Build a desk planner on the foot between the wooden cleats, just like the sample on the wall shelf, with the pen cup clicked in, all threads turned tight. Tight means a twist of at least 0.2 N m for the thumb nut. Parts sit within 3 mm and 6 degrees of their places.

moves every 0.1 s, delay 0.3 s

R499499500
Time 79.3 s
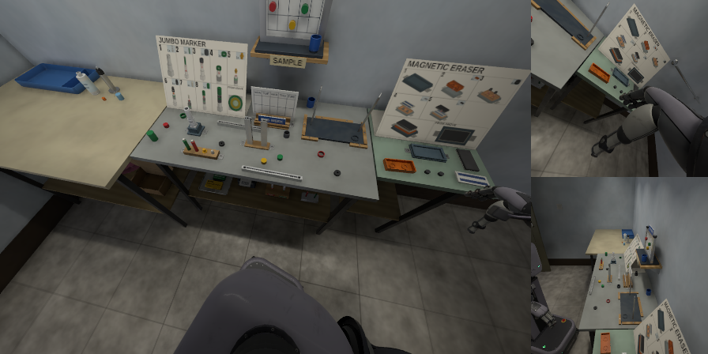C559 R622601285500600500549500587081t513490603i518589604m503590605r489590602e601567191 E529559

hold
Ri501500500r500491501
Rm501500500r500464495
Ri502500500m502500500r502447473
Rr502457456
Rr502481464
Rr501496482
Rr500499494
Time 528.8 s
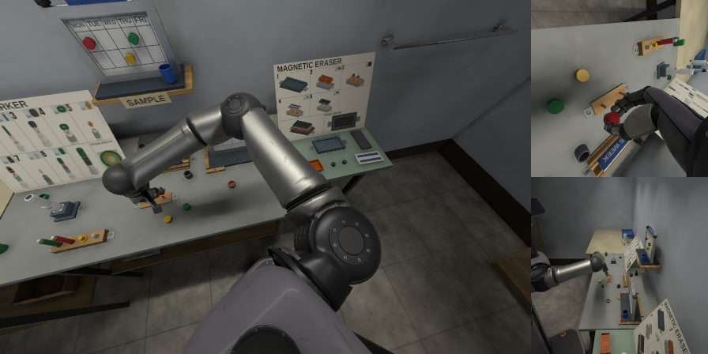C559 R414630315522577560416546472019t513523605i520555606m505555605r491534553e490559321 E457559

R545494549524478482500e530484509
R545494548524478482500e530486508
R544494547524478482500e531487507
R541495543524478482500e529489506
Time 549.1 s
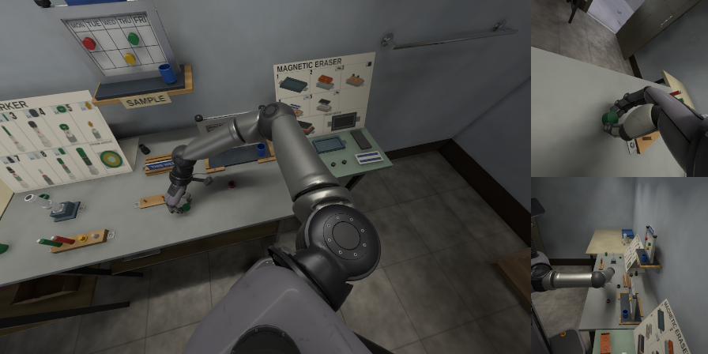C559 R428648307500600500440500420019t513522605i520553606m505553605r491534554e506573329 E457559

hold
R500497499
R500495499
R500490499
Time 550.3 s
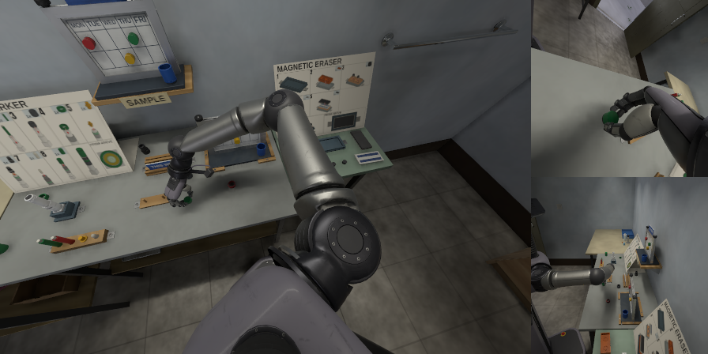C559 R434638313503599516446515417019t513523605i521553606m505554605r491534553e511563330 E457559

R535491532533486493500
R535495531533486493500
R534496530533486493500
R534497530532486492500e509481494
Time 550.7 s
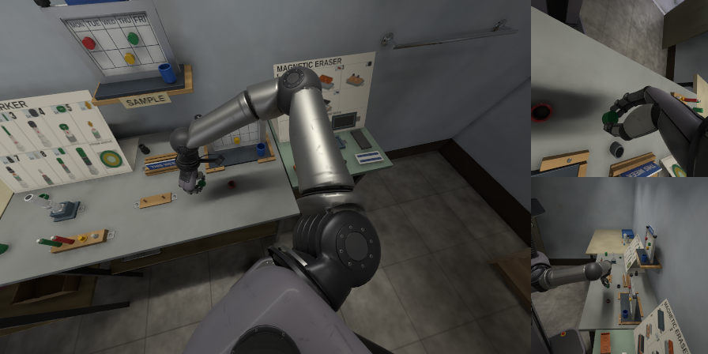C559 R446634325504586550461548421018t513523605i521553606m505554605r491534553e517551328 E457559

R534497531532486492500e509486495
R535496534532487493500e512490497
R535494537532487493500e515492498
R536490541532487494500e520495498
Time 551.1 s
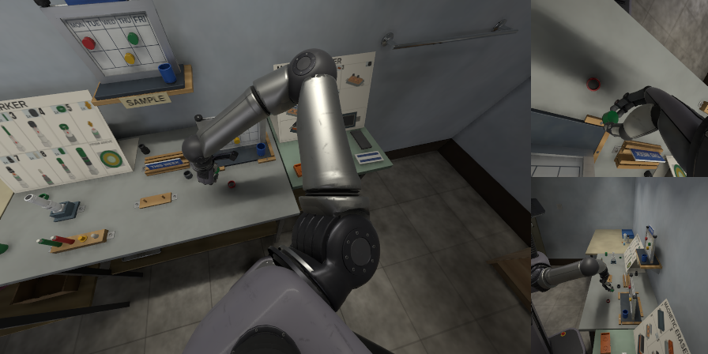C559 R458632337500562579478577440018t513523605i521553606m505554605r491534553e520545326 E457559

R536488546532486494500e525498499
R536486548530487494500e528501499
R534486547528488494500e529504499
R528488539523490495500e525505499
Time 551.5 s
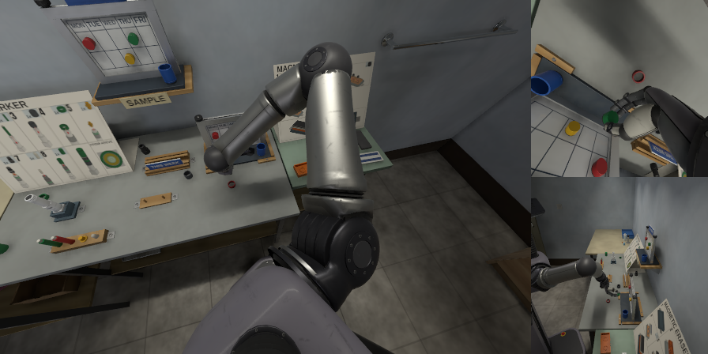C559 R469629352490530595491595469018t513523605i521553606m505554605r491534553e527543326 E457559

R520491528517493496500e518504499
R512494515511496497500e510503500
hold
R502498502
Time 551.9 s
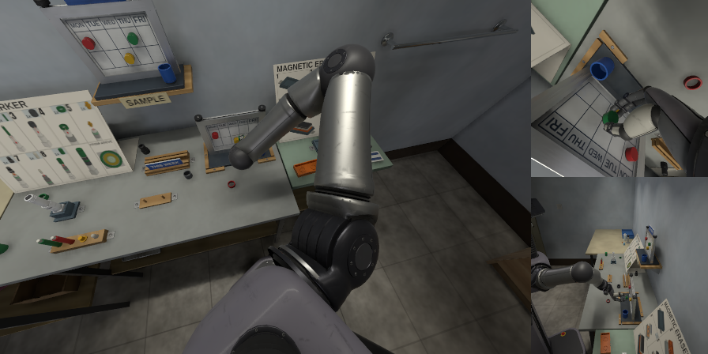C559 R478624364479506598498600493018t513523605i521553606m505554605r491534553e534543325 E457559

hold
hold
hold
R499499501500501500500
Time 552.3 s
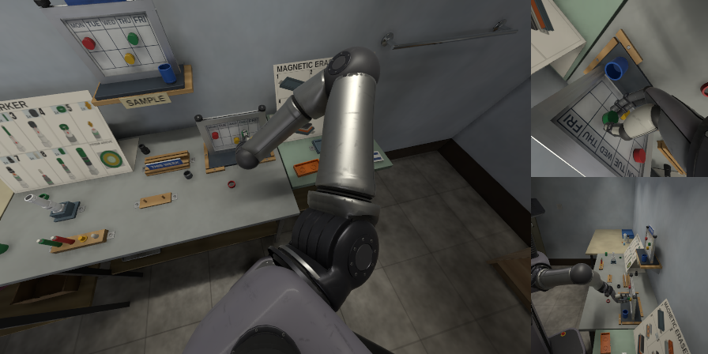C559 R480623367477500597500600500018t513523605i521553606m505554605r491534553e536544325 E457559

R499499503501502500500
R498499505
R498500507501502500500
R498500507
R498500507
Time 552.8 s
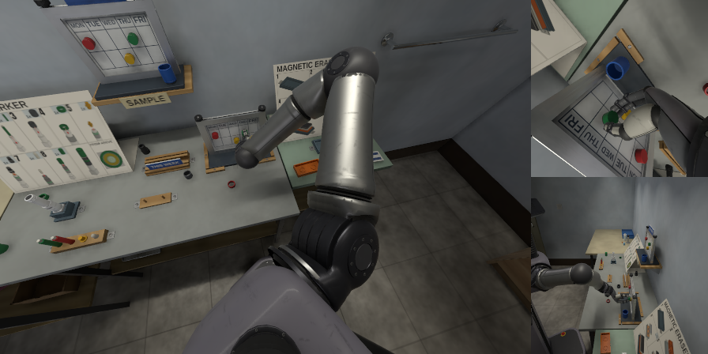C559 R480623368479499598500600501018t513523605i521553606m505554605r491534553e535544325 E457559

R499499506
R499499504
hold
hold
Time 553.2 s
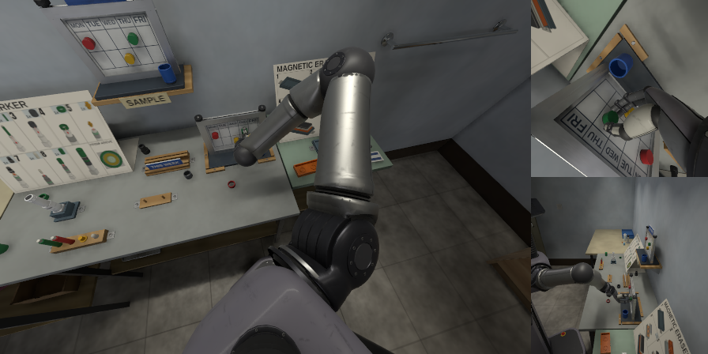C559 R480623371480499598500600501018t513523605i521553606m505554605r491534553e534545326 E457559

hold
R499499500t501503499m500499500
Rt500501500i500499500m500499500
Rt500499500i500501500m500501500
Rt500498500i500502500m500503500
Rt500497500i500504500m500504500
Rt500496500i500505500m500505500
Rt500497500i500506500m500503500
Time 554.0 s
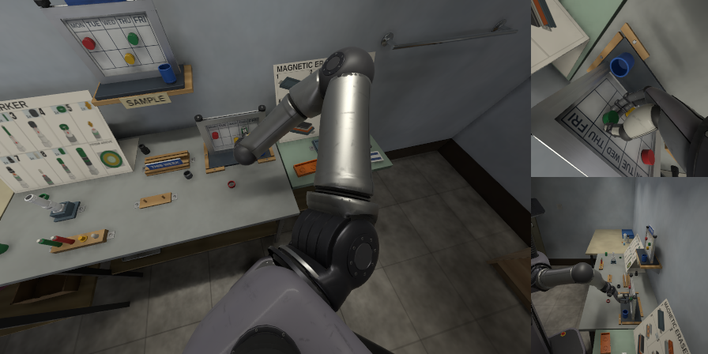C559 R479623372480499598500600501021t513521605i521555606m505555605r491534553e534544326 E457559

Rt500499500i499503499r500500502
hold
Ri499499500r500500502
hold
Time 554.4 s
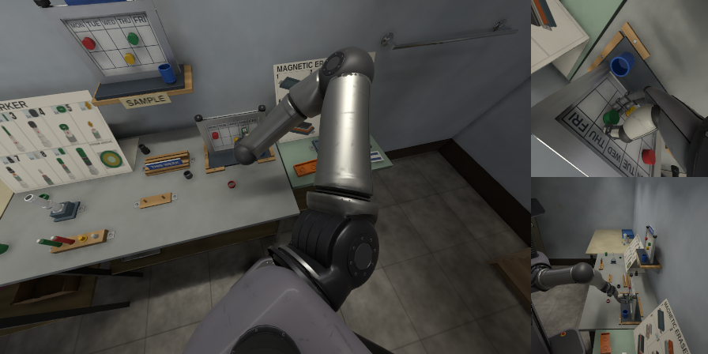C559 R479623372480499598500600501029t513518605i521561606m505559605r491534553e534544326 E457559

Rr500500501
hold
Rt500501500
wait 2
R500499499t500497500i500503500m500504501
hold
Rm500503500
hold
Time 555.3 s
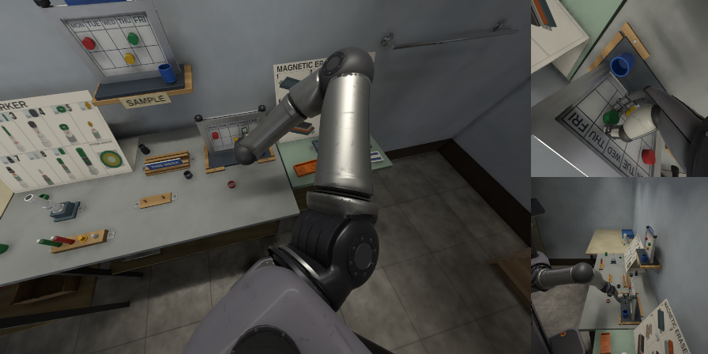C559 R479623372480499598500600501029t513519605i520560606m505560605r491534555e534544326 E457559

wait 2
R500499498
R500499496
R501499492
R502499487
R500500484500502503500
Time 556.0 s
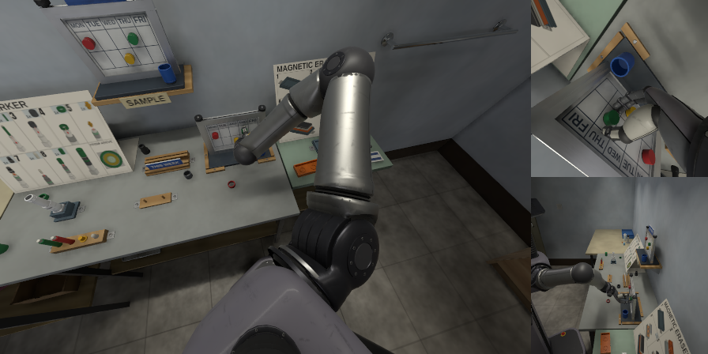C559 R480623371480499598500600501034t513516605i520563606m505563605r491534555e534544326 E457559

R495501483499506506500
R486501484498511511500t500506500i500493500m500495500
R476501486496517517500
R468502488495522522500t500506500i500493500m500495500
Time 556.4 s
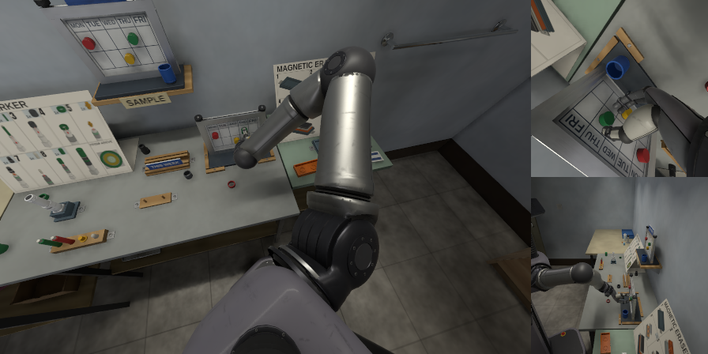C559 R480623367482499598497600501034t513516605i520563606m505563605r491534555e534545326 E457559

R464503488495524524500t500502500i500498500e469517507
R463503488494525525500t500503499i500497499r500500499
R463502488494525525500t500502500i500499500m500497500r500500501
R463502489494526526500t500502499i500498499m500499499r500500499
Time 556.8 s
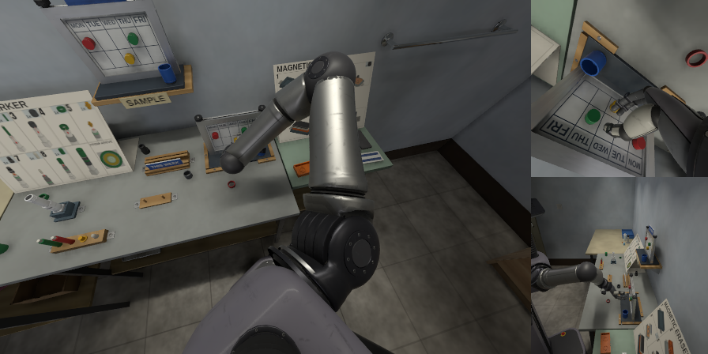C559 R472624363504502600476597499022t513522605i520555606m505557605r491534555e525548328 E457559

R463502489494526526500t500502500m500499500
R464502490494526526500t499500500i500501500m500499500r501500500
R464501490494525526500r500500501
R464501490495525525500e475514497
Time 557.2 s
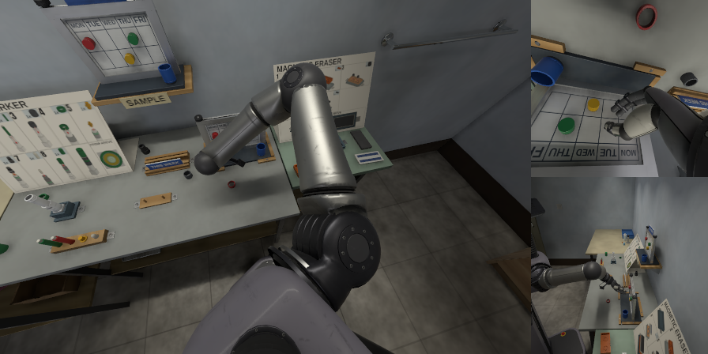C559 R460625360532514594449586505017t513525604i520553605m505556605r491534555e514553328 E457559

R464501490495525525500t500499500e477516497
R465501490494525525500
R466500491494525526500
R466499493494525526500
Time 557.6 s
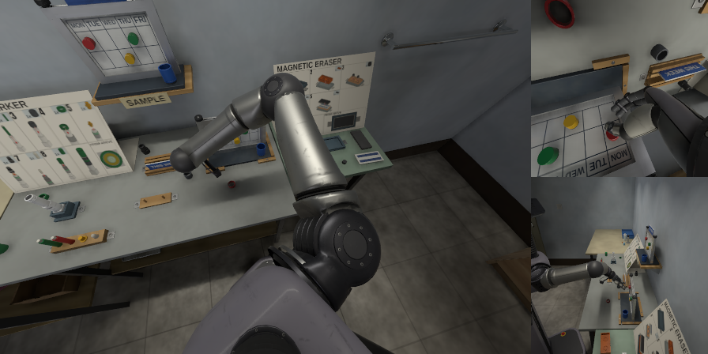C559 R449627356551532580429568518018t512524604i520555605m505555605r492534556e505558327 E457559

R466499494495525526500
R467499495495525525500
R469499497495525525500
R471498498494525526500e488512496
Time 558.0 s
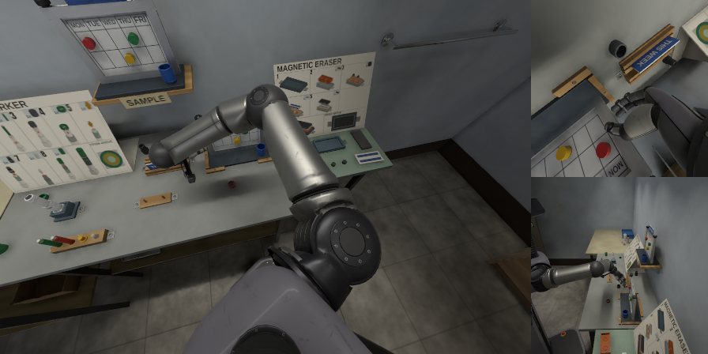C559 R438628353559553560420548537018t512524604i520555605m505555605r491534556e498561326 E457559

R472498500494525526500
R474498500494526526500
R475499500495526525500
R475498500495526526500
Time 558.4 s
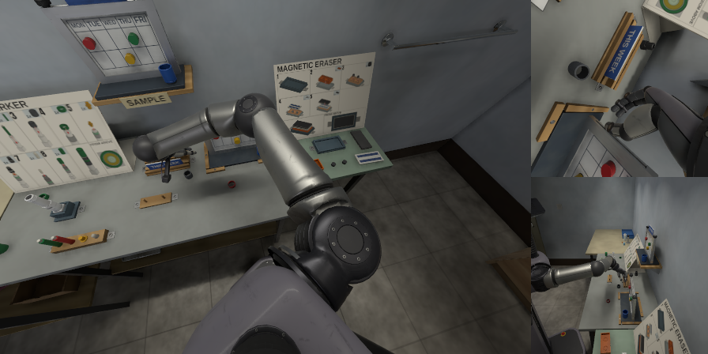C559 R428628352556573539423527558018t512524604i520555605m505555605r492534556e493565324 E457559

R475499500495525526500
R475499500495525526500
R475499500494525526500e492511496
R476499499494525525500e492512496
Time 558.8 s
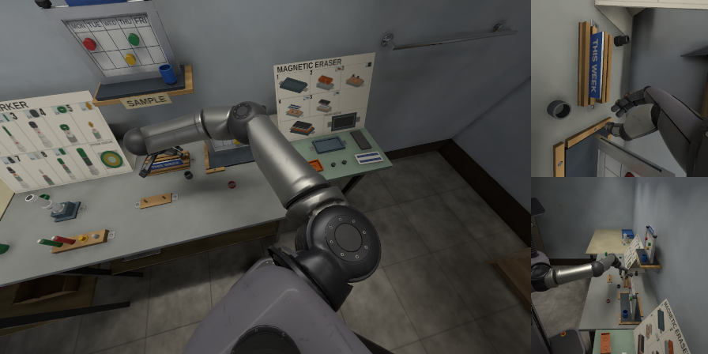C559 R419629352540590519438511578018t512524604i520555605m505555605r492534556e490568322 E457559

R477499500495525525500e492511496
R480499499496522521500
R485500499497517517500
R490499499498511511500
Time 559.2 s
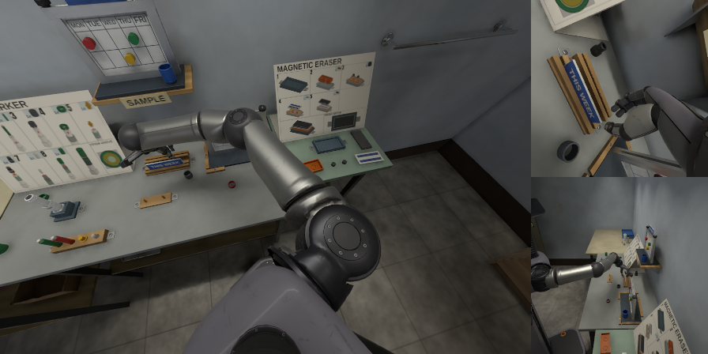C559 R410629352516599505461502592018t512524604i520555605m505555605r492534556e487571320 E457559

hold
hold
hold
R500499499500500501500
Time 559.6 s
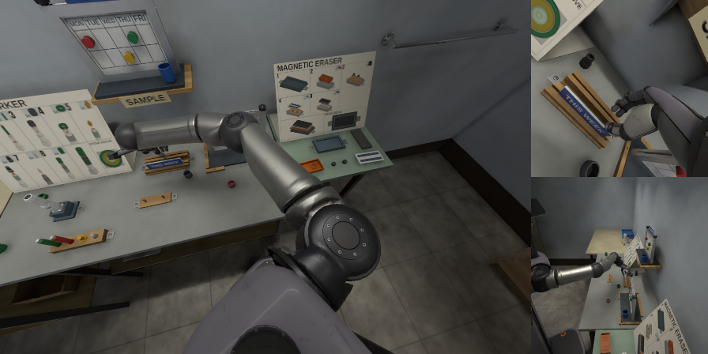C559 R405628352501600500476500597018t512524604i520555605m505555605r492534556e486572320 E457559

hold
hold
hold
R497504497
R494510496
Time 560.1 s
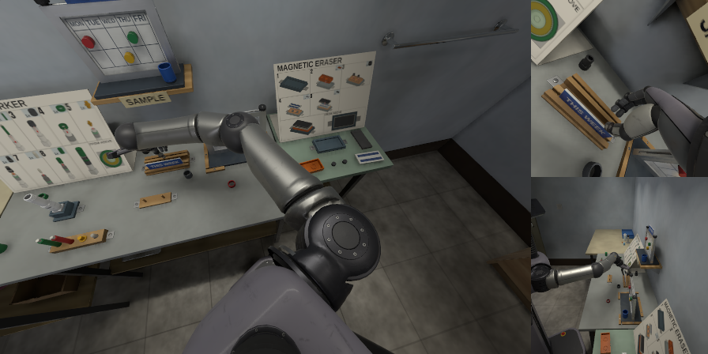C559 R405628352500600500477500597018t512524604i520555605m505555605r492534556e486572320 E457559

R490517495
R488522495
R488524495t501504499i500498499m500498499r500500499
R491522496t500503500i500497500m500497500r501500500
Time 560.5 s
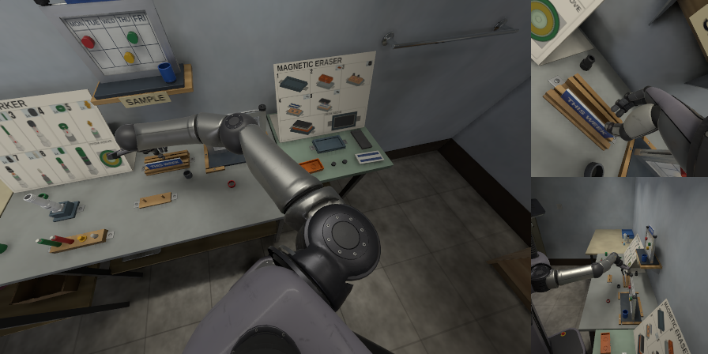C559 R404630351500600500477500597018t512524604i520555605m505555605r492534556e484573318 E457559

R494518497t500504500i500496500m500496500r501500500
R496513498m500496501r500500501
Rt500503500i500495500m500496500r499500500
Rt500503500i500495500m500495500
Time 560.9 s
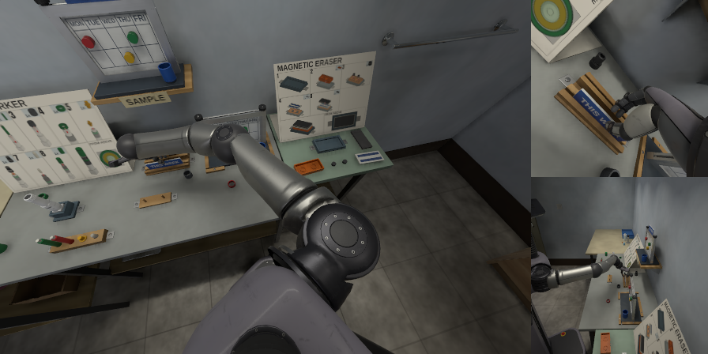C559 R400638350500600500477500597014t513526604i520553605m505552605r492534555e479578314 E457559

R500500499t500504500i500495500m500495500
Ri500495500m500495500
Rt500504500i500495500m500495500
Rt500503499i500499499m500499499
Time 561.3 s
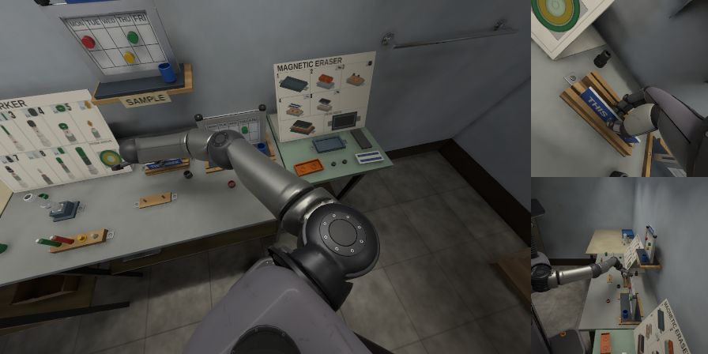C559 R400641350500600500477500597005t513530604i520547605m505547605r491534555e478579313 E457559

Rt501506498i499498498m500499498r500500498
Ri499499498
Rt501507498i499496499m499496499r500500497
hold
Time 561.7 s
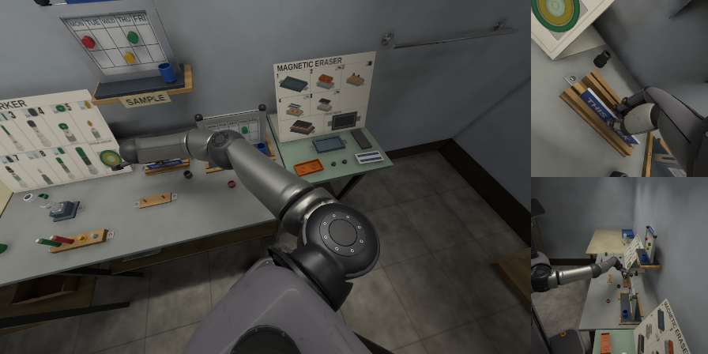C559 R400641350500600500477500597002t513530605i520545606m506545606r491534555e478579313 E457559

hold
Rt500506498r500500498
R500497499
R500494499
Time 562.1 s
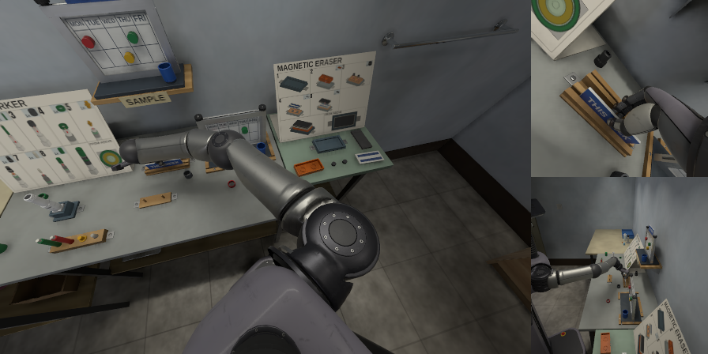C559 R400641350500600500477500597001t513531604i520545606m505545606r491534552e478579313 E457559

R500487499r500501499
R501480499e503492504
R505473499e508490509
R512468499
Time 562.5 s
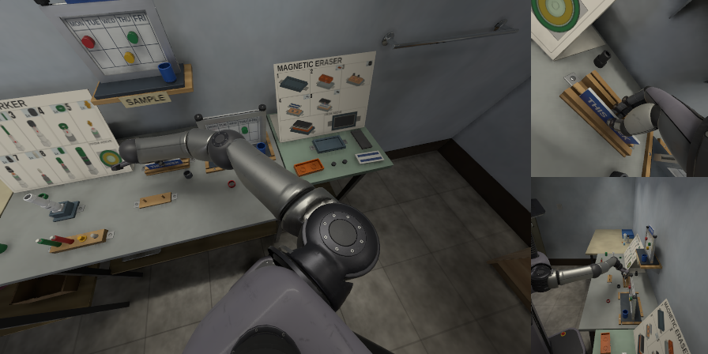C559 R400640350500600500477500597001t513531604i520545606m505545606r491534551e478579313 E457559

R524465500
R537461501
R548460501
R555459502e555476527
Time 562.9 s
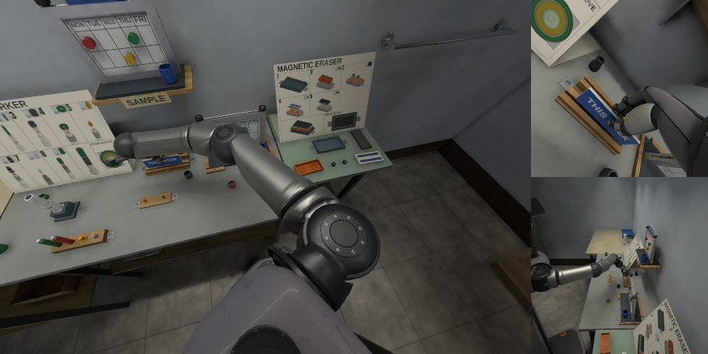C559 R402632350500600500477500597001t513531604i520545606m505545606r491535550e484574318 E457559

R557459502e557478522
R558459502e559483518
R559459502
R559460504
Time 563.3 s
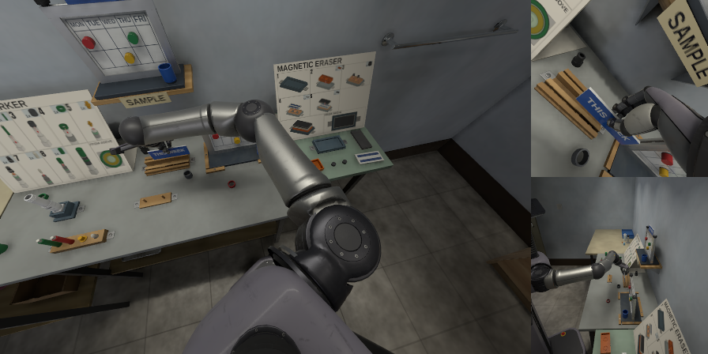C559 R417619351499600500477499597001t513531604i520545606m505545606r491535550e501565327 E457559

R559464508
R559468513
R558472519e555498497
R557475525
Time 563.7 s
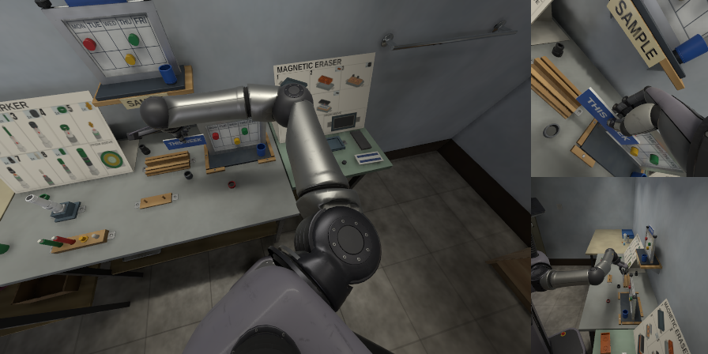C559 R436607352499600500477499597001t513531604i520545606m505545606r491535550e521561331 E457559

R553479532
R547482539
R538487540
R528491534500501499500
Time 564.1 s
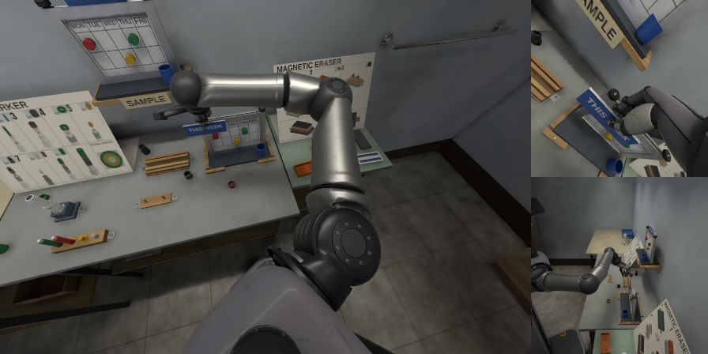C559 R455597359499600500477500597001t513531604i520545606m505545606r491535550e539560329 E457559

R518495523
hold
hold
R500499500
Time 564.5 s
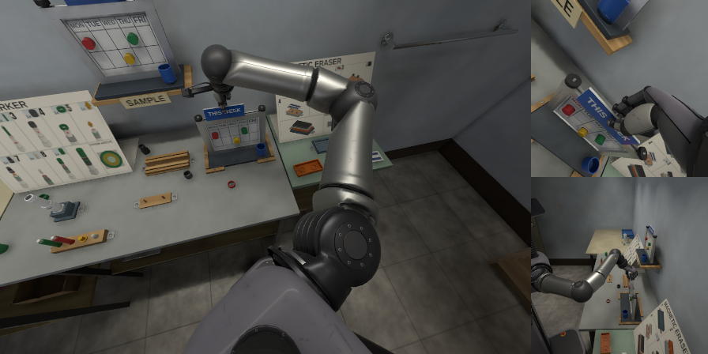C559 R467593371500600500477500597001t513531604i520545606m505545606r491535550e545560327 E457559

hold
hold
R499500499501500500500
hold
R500501499502499500500
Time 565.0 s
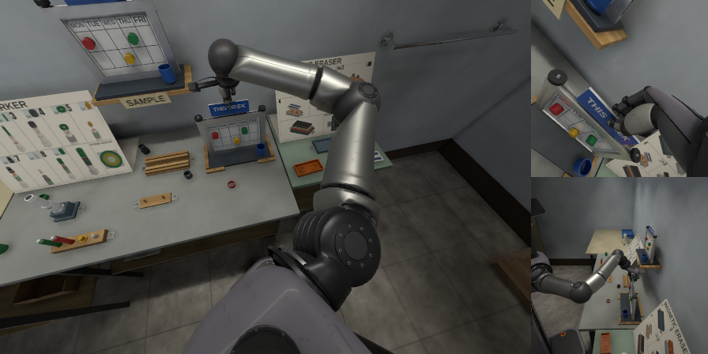C559 R469593374500600500478500597001t513531604i520545606m505545606r491535550e546560327 E457559

R500502500503499500500
R500503500
R500505500502500500500
R500506499
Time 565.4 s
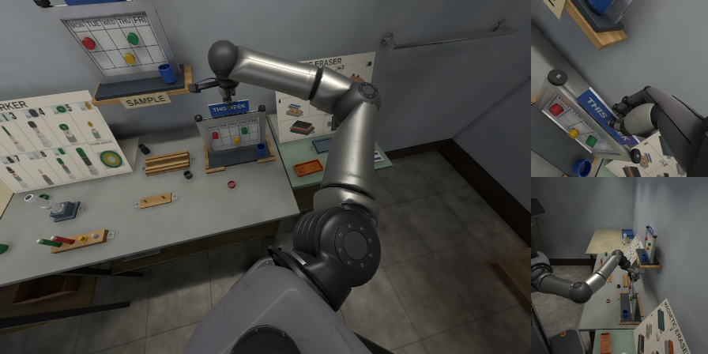C559 R469593374500600502477498597001t513531604i520545606m505545606r491535550e546560327 E457559

R500507499
R500506499
R499505499
Rm500496498
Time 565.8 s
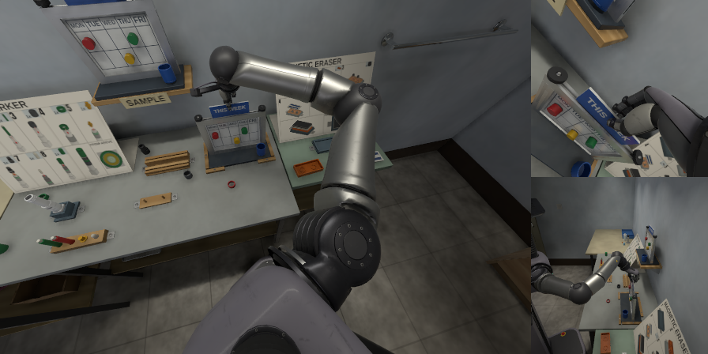C559 R469595374500600503477497597001t513531604i520545606m505545606r491535550e547561327 E457559

hold
hold
Rt501505499m500497498
Rt500502500i500499500m500499500
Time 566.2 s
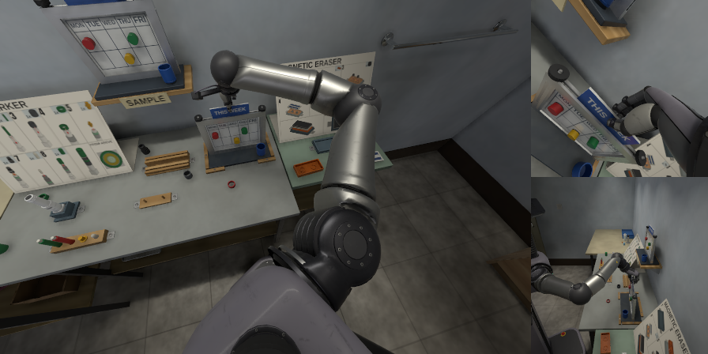C559 R469597374500600504477497597001t513531604i520545606m505545606r491535550e547561327 E457559

Rt500499500i500501500m500501500
Rt500498500i500502500m500502500
Rt500497500i500504500m500504500
Rt500496500i500505500m500505500
R500499499t500495500i500508500m500507500r500499502
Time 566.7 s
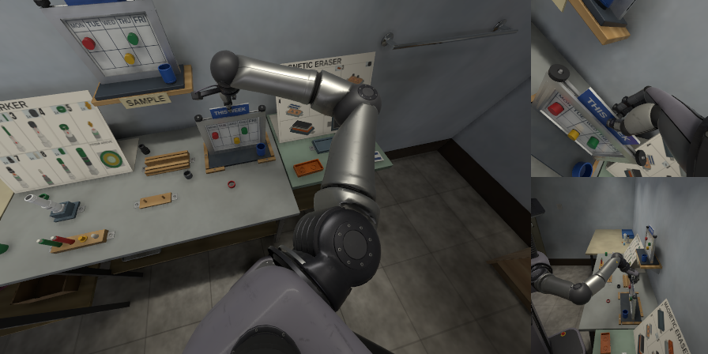C559 R469597374500600504477497597002t512530605i520545606m505545606r491535550e547561327 E457559

Rt500498500i500506500r500499504
Rt500499500i500503500r500499504
Rr500500503
hold
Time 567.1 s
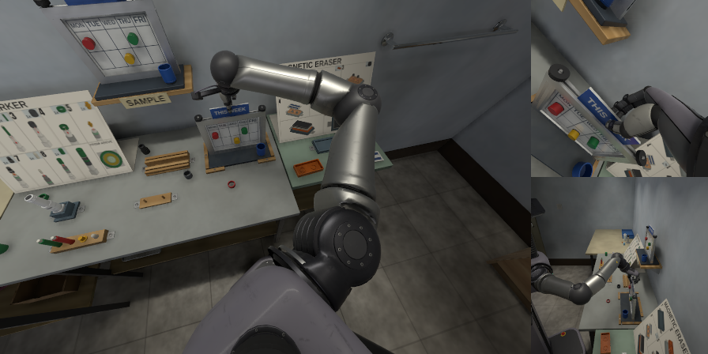C559 R469597374500600503477497597012t512526605i520550606m505550606r491535550e547561327 E457559

Rr500500501
hold
R500497499
R500494499
R500489499
R499485498
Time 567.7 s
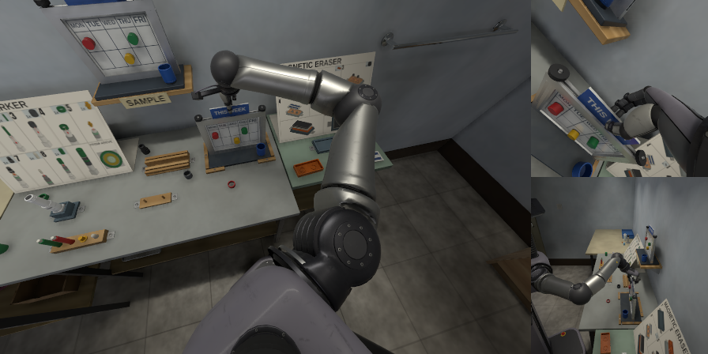C559 R469597374500600503477497597016t512525605i520554606m505554606r491534555e547561327 E457559

R499479498e498496500
R501474496t500497500i500503500m500503500e498496500
R506471488t500488500i500512500m500512500
R511471479t500486500i500514500m500514500
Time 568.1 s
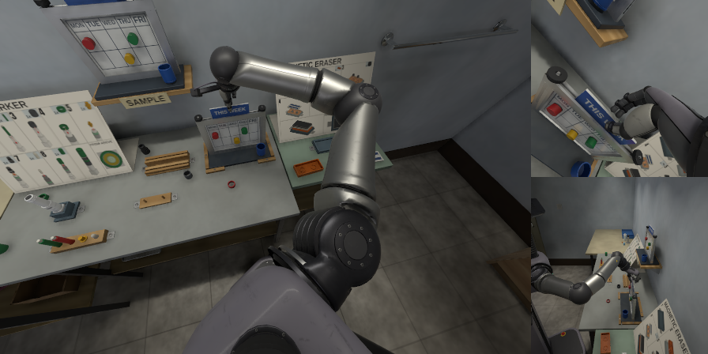C559 R469594374500600503477497597016t512525605i520554606m505554606r491534555e547561327 E457559

R517475468
R521481461
R519487464
R515492472
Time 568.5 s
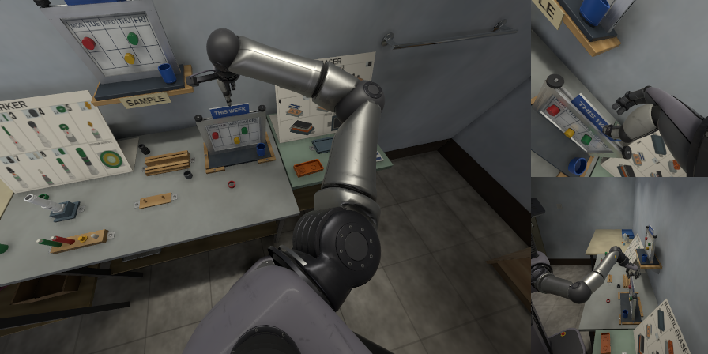C559 R471586371500600504477497597035t512516605i520563606m505563606r491534555e548559326 E457559

R508496483
hold
hold
hold
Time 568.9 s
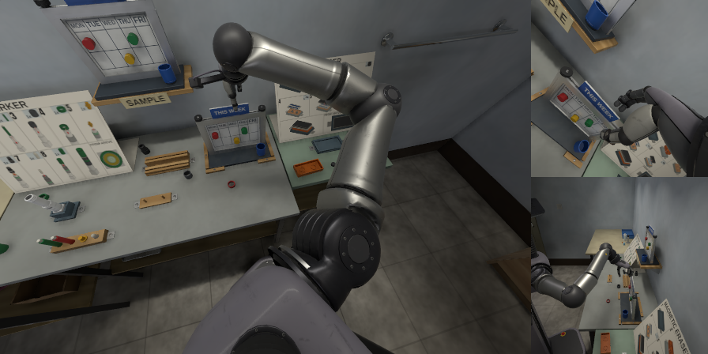C559 R477580360500600504477496597045t512511605i520568606m505568606r491534555e555559323 E457559

R500499499
hold
hold
hold
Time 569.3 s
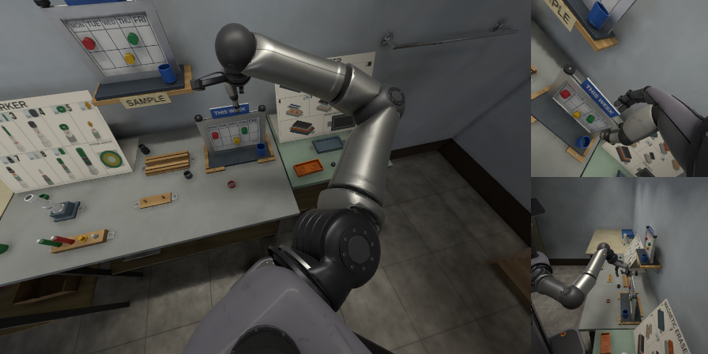C559 R478580358500600504477496597045t512511605i520568606m505568606r491534555e556559323 E457559

hold
hold
hold
hold
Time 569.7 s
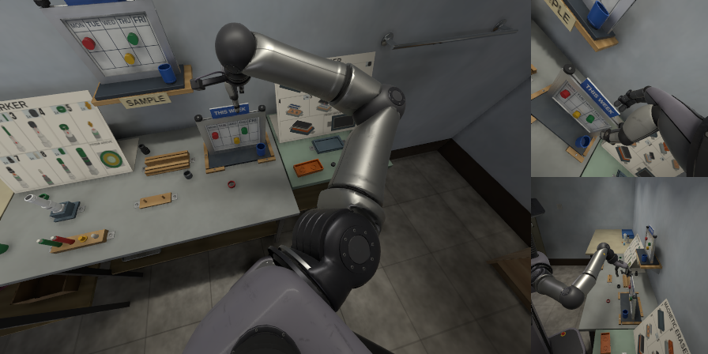C559 R478580359500600504477497597045t512511605i520568606m505568606r491534555e556559323 E457559

hold
hold
hold
hold
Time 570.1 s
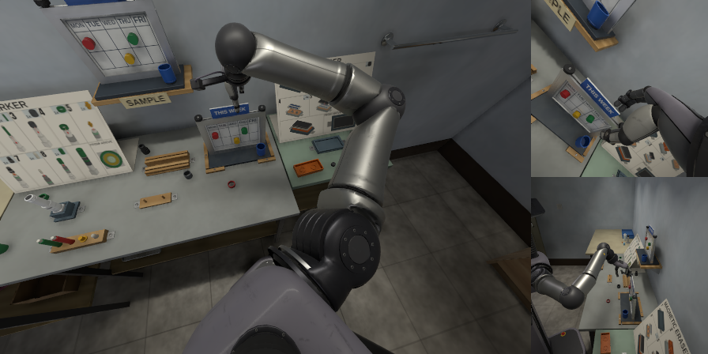C559 R478580359500600504477497597045t512511605i520568606m505568606r491534555e556559323 E457559

done
